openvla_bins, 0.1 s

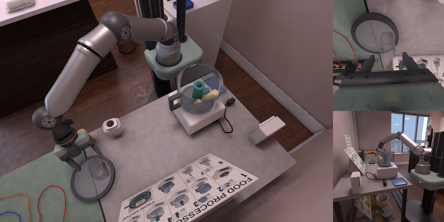R -296 193 627, 30 77 57, 85 -49 21, 80. Base. Camera 747, -6 -48 -87

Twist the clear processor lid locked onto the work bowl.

128 128 128 128 128 128 186 128 128 128
